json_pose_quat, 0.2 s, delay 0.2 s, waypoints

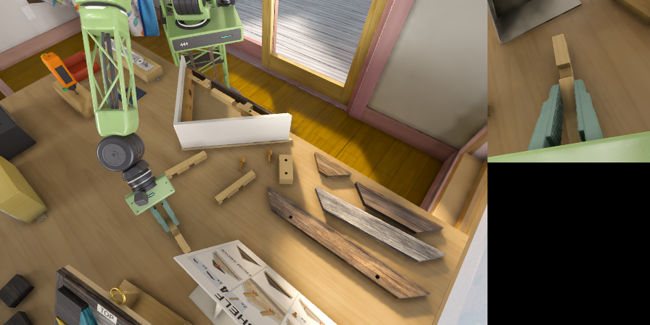R 1101 -184 24, 65 28 -70, 39 -92 0, 17. Base. Camera 1398 -25 703, -55 9 -83, 23 97 -5
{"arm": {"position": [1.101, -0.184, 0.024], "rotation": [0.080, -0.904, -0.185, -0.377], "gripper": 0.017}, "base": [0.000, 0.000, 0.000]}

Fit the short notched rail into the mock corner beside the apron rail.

{"arm": {"position": [1.083, -0.173, 0.104], "rotation": [0.075, -0.904, -0.187, -0.377], "gripper": 0.008}}
